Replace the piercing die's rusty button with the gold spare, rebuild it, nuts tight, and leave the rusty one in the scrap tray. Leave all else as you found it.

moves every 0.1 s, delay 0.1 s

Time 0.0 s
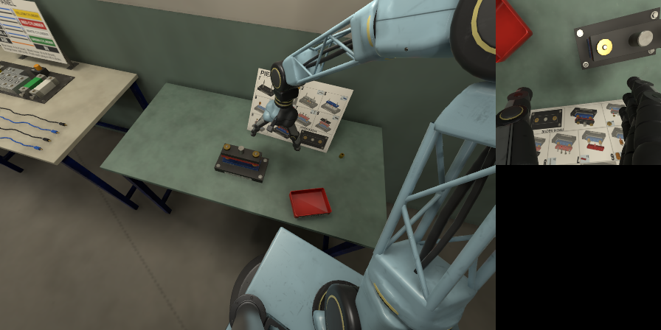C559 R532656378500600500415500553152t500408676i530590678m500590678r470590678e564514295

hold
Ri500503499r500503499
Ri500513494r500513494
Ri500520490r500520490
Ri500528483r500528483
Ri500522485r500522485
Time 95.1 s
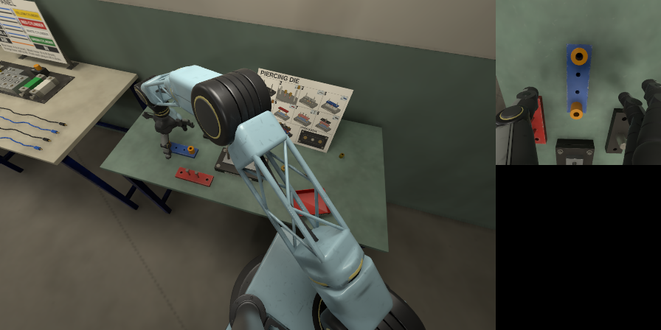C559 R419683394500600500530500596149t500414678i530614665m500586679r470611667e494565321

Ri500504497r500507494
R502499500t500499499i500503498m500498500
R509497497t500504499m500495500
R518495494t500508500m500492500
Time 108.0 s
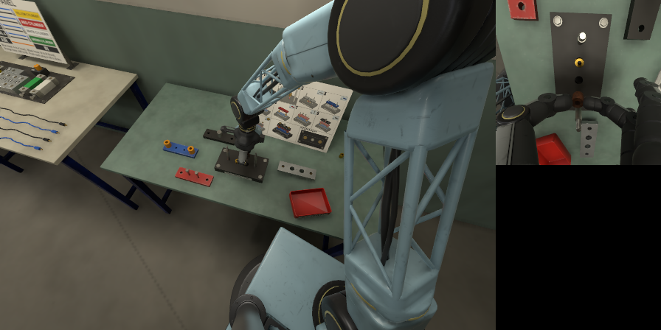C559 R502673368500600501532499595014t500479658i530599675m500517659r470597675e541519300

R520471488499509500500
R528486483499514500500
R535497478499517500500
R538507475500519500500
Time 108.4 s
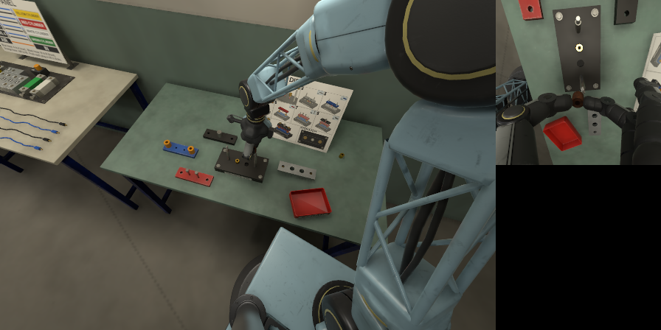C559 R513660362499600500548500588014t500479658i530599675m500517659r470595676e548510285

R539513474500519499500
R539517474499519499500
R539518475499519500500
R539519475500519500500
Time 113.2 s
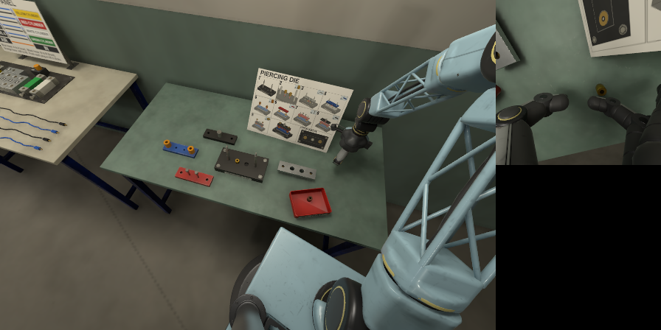C559 R611690379499600500560501580028t500473658i530625657m500525660r470624657e597531310

R511502513501494500500
R504501505501498500500
hold
R499499500
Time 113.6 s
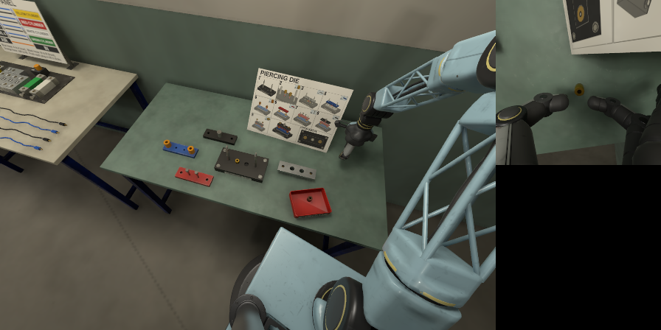C559 R615690384500600500553500585028t500473658i530625657m500525660r470624657e599533312

hold
hold
R501506500
R502513500
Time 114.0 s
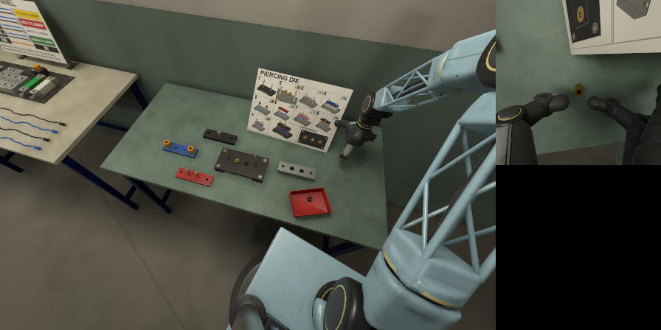C559 R616690384500600500553500585028t500473658i530625657m500525660r470624657e599533312

R502518501
R501519500
R501517500
R501512500t500502500m500498500
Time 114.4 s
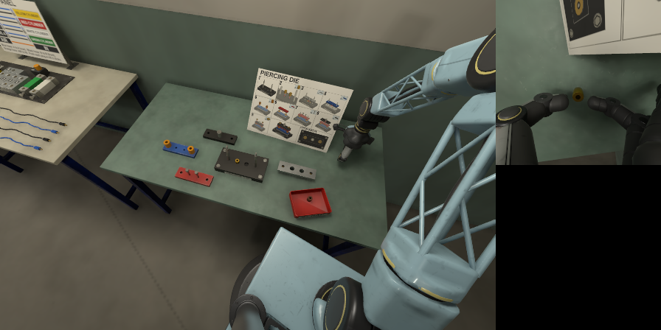C559 R616698384500600500553500585028t500473658i530625657m500525660r470624657e601538316

R500507499t500505500m500495500
R500503500m500495500
R500501500t500504500m500495500
Rt500503500m500495500
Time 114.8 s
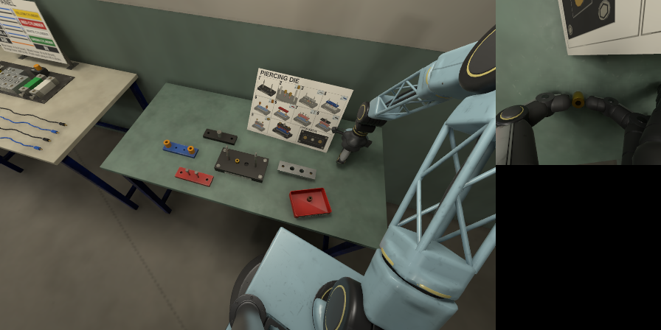C559 R616701384500600500553500585020t500477658i530625657m500520660r470624657e601539317

Rt500503500m500495500
Rt500499500m500498499
Rt500501498i500496504m500495497r500496503
Rt500503497i500493506m500492495r500493506
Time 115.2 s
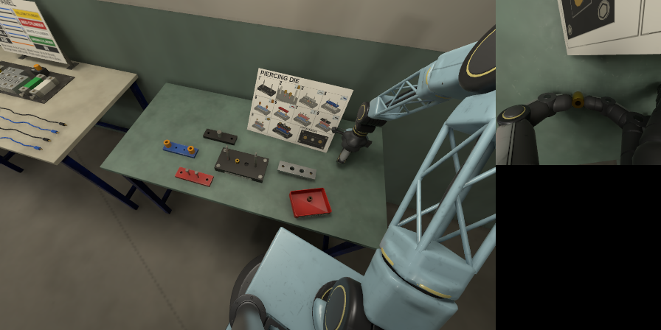C559 R616701384500600500553500585017t500478658i530625657m500518661r470624657e601539317

Rt500505497i500493506m500492495r500492506
R500498500t500506498i500492506m500491496r500492506
R500496500i500492506r500492506
R500491500i500492506r500492505
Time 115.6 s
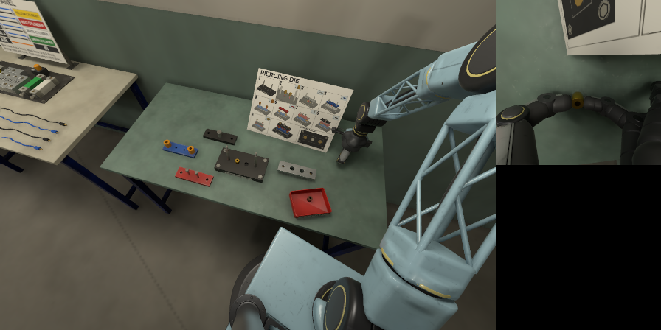C559 R616701384500600500553500585015t500478657i530617663m500517659r470616664e601539317

R499486499i500492505r500492505
R495475494i500492505r500492505
R489466487499499500500i500492505r500492505
R482460480499498500500i500492505r500492504
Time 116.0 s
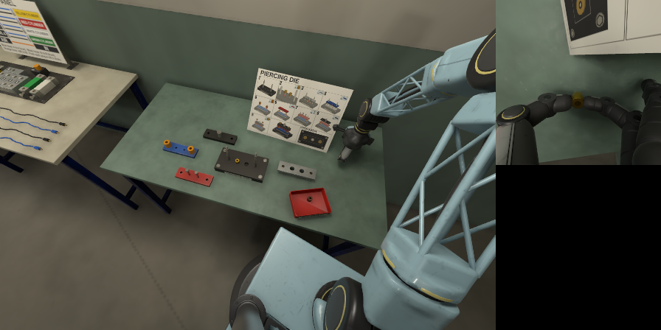C559 R615694383500600500553500585015t500479657i530607670m500517660r470606670e599535313

R477460476500498500500i500493504r500492504
R475461474500498500500r500493503
R475462474499498500500
R476470477
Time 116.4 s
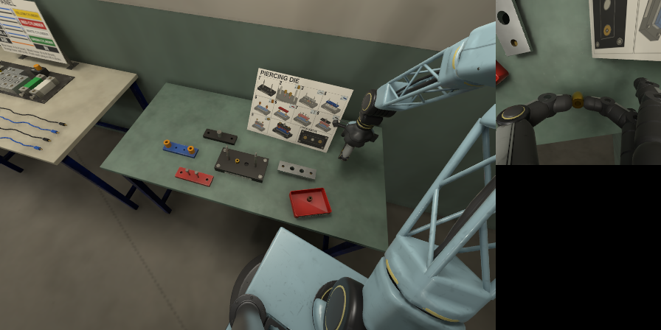C559 R605676372500600501550499586015t500479657i530599675m500517660r470596675e589518296

R476479479499498501500
R469489476499498501500
R461494473499497500500
R455496473499497500500
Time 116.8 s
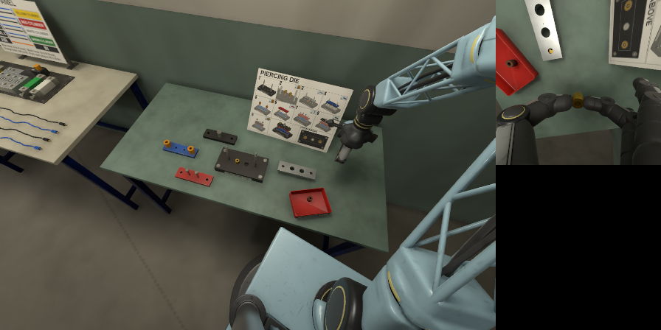C559 R595668364500600501549499587015t500479657i530598675m500517660r470595676e583513288

R453496475499497501500
R451496479499497501500
R449495482500496500500
R447496487500496500500
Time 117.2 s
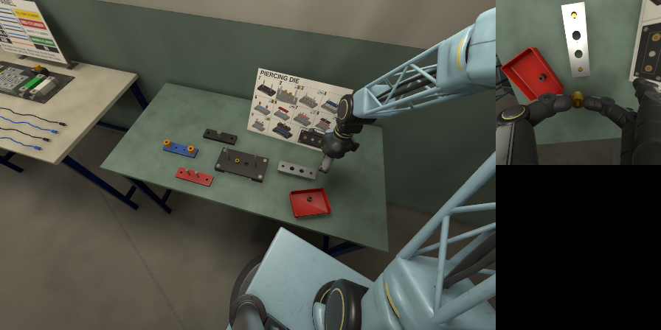C559 R572666352500600500544500590015t500479657i530598675m500517660r470595676e572507279

R447495492499497501500
R446496498499497501500
R446496503500496501500
R446496507500496501500
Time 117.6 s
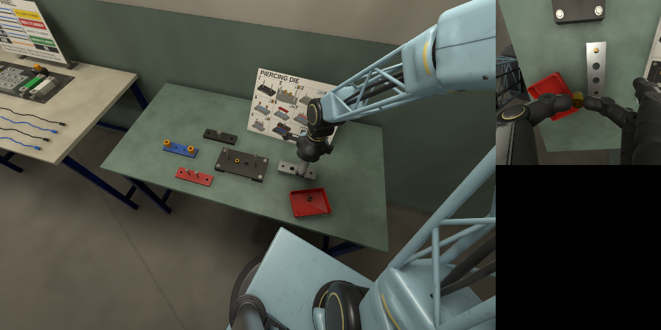C559 R550664350501600500539500592015t500479657i530598675m500517660r470595676e564506278

R447496511499497501500
R448496516500497500500e488507518
R450496519500497500500e488509520
R451497522500497501500
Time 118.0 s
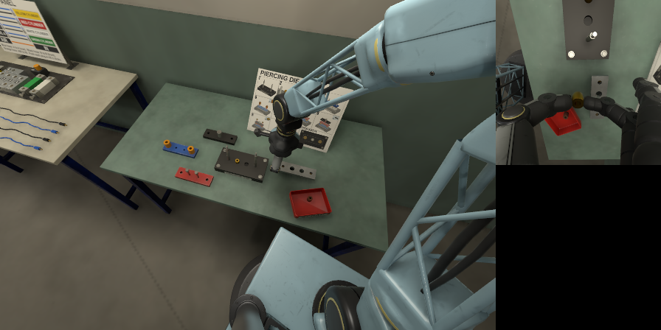C559 R530663354501600500535500594015t500479657i530598675m500517660r470595676e559508283

R452498523500497501500
R459502522500497501500
R467507520
R477520515501499501500
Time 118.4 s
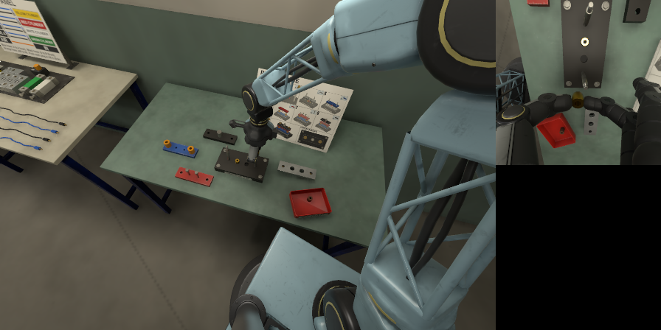C559 R510662364501600499531500595015t500479657i530598675m500517660r470595676e553513293

R486533510501499500500
R492543506
R494545504
R496537503
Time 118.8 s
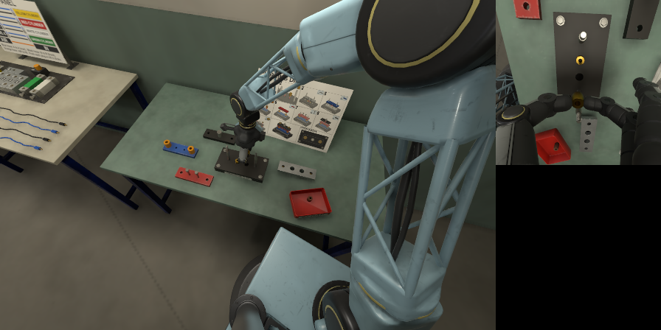C559 R502675369501600499530500595015t500479657i530598675m500517660r470595676e547521305

R498526501501500501500
R500512500
hold
R500499500
